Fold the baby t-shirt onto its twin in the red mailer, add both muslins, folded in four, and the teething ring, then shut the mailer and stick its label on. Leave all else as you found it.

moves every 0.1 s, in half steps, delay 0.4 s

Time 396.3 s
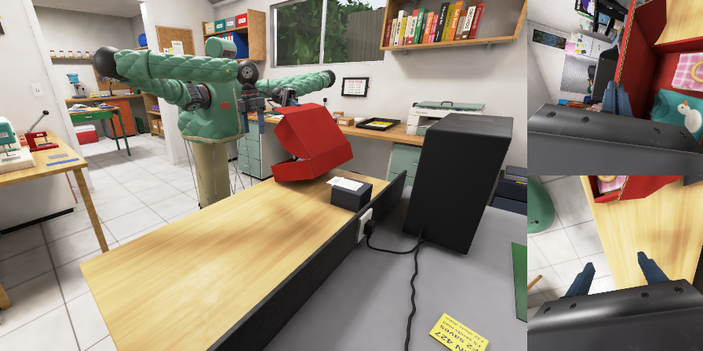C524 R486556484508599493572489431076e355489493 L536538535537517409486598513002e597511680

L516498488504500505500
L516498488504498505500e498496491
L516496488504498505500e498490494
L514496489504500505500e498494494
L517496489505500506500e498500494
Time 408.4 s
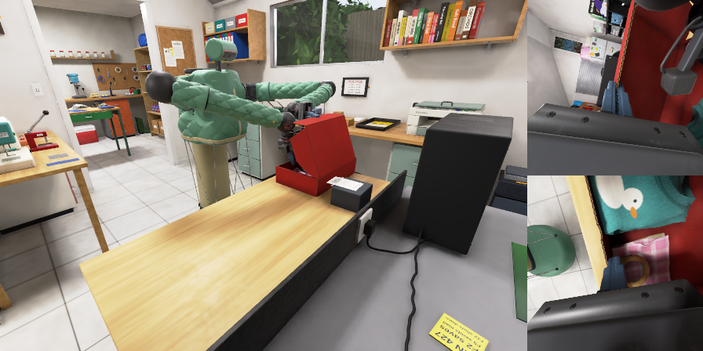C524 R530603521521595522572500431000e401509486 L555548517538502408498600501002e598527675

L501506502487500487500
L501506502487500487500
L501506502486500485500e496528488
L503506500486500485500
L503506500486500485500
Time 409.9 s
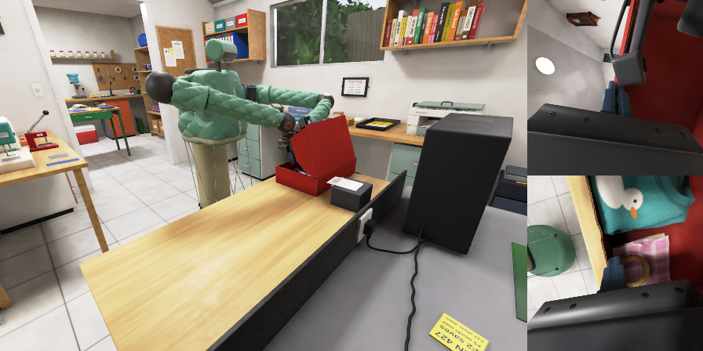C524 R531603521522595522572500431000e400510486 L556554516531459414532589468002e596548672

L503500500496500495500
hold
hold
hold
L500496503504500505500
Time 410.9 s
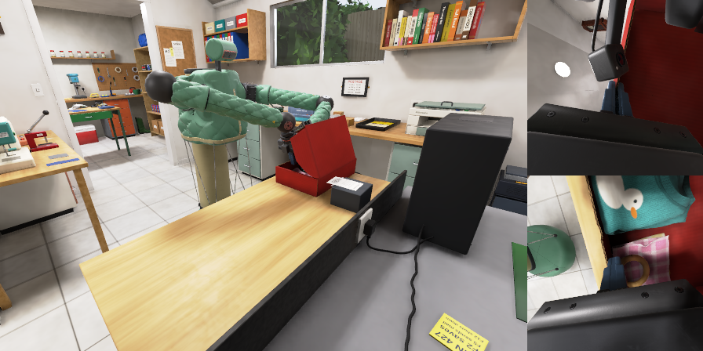C524 R531603521522595522572500431000e401509486 L556555515527450418539584462002e595551670

L496486505519500521500
L496484505519500518500
L498484507517500519500
L499484506517500519500
L498484504519500521500
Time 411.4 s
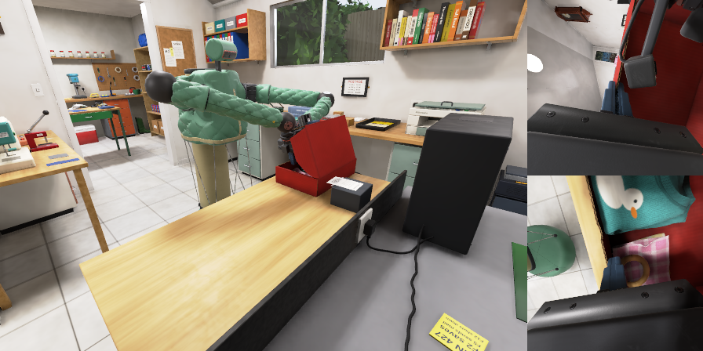C524 R530603521522595522572500431000e400510486 L555553516534470411524594477002e597545673

L498484504517500519500e500458497
L498486504515500516500
L498488504510500510500
L498494504504500505500
hold
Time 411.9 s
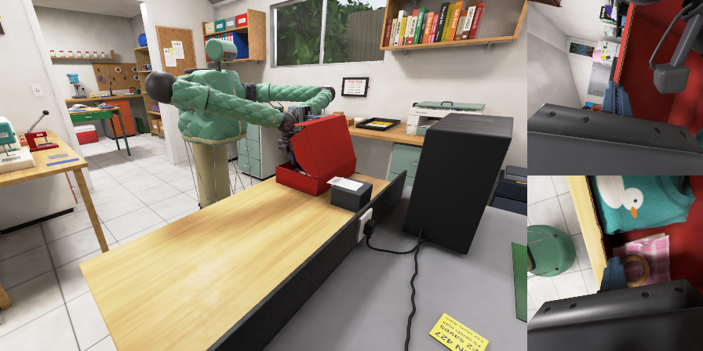C524 R530603521521595522572500431000e400510486 L555550517538493408505600495002e598535675

hold
hold
L500494503502500503538
L501492502505500506500
L501490502509500508500
L500490503510500510500
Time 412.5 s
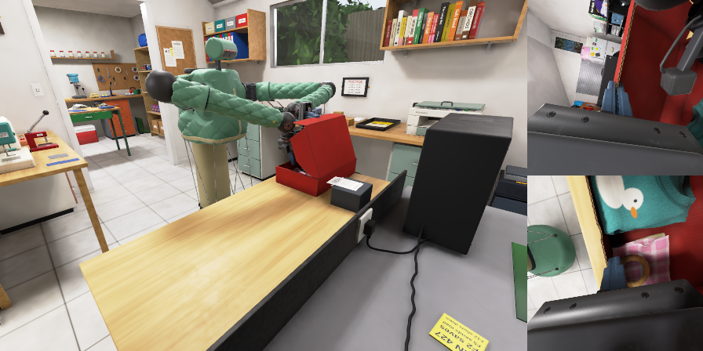C524 R530603521521595522572500431000e401509486 L555548517538502408499600501002e598528675

L498490504507500510500
L499492506504500505500
L499492508
L496492511
L495494514
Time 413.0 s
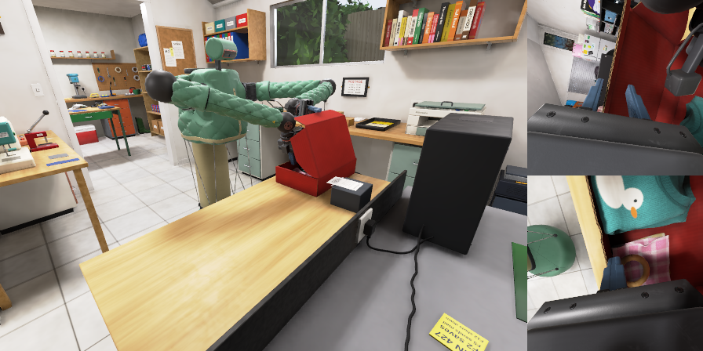C524 R530603521521595522572500431000e401509486 L555547517538510408492599508040e597524675

L495494516
L493494520
L491494522
L491494524e500500507
L491494527e503496513
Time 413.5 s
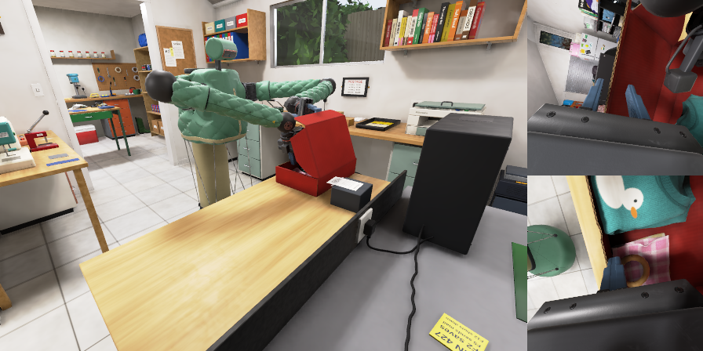C524 R530603521521595522572500431000e401509486 L554546519538512408491599509040e598523677

L487496530
L487496530
L489498526
L493498520
L497498512
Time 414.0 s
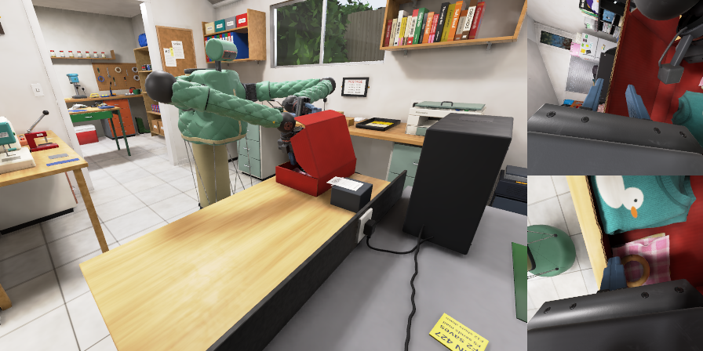C524 R530603521521595522572500431000e400510486 L552546525538512408491599509040e598522680

hold
hold
hold
L498502507499496506530
L500508513501490512500
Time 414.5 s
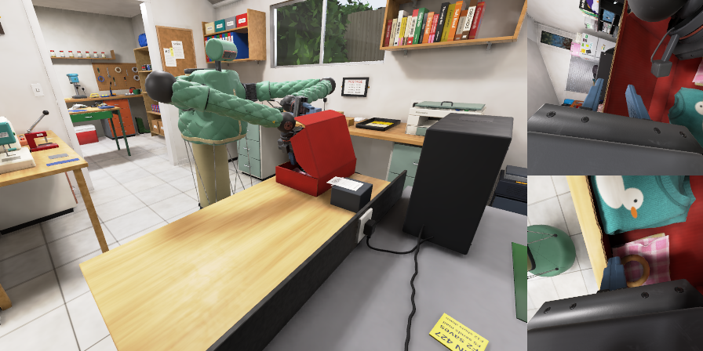C524 R530603521521595522572500431000e400510486 L550546529538512408491599509040e599522683

L499516518502484519500
L499520521501478524500
L499524521502476526500e499526478
L500526523503476528500e496522478
Re513508500 L499524521502476526500e495524476
L499524518502476526500e495528474
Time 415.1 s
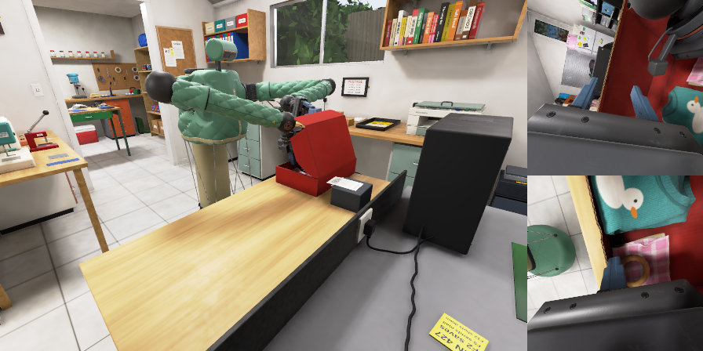C524 R530603521521595522572500431000e401510486 L550548531542516411482598509070e599524682

L501522517501476527500e497528472
L502530516501476527500e495532476
L504528512503476528500
L503522508502476526500
L504526509502476526500
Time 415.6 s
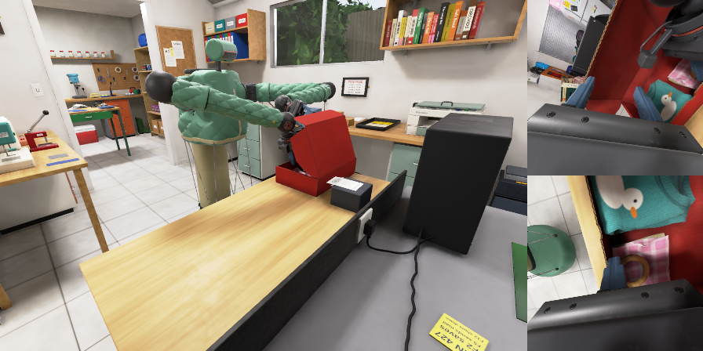C524 R531602521522595522572500431000e401509486 L550555536555529422458591504070e598529677

L503524508501476527500
L503526508502476529500
L505524506502476526500
L506526508502476526500
L505526506502476526500e493532485
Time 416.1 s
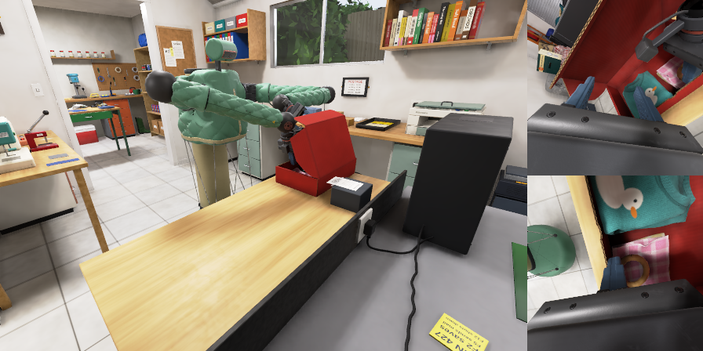C524 R530603521521595522572500431000e401509486 L551563538562545436437578494070e597536671

L505528506502476529500e493534488
L502526506501478527500e491532484
L502526506502478526500
L502528506502476526500
L502526503502476526500
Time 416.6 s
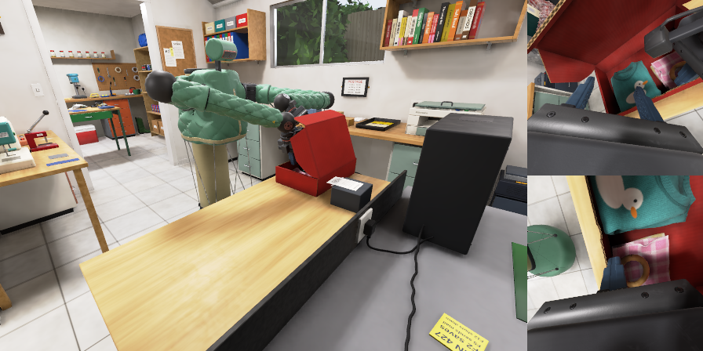C524 R530603521521595522572500431000e401509486 L552570539561562450423560480070e595544667

L501528502502478526500
L501526502501478527500
L501528502502476529500
L504526499502476526500
L502526496502476526500
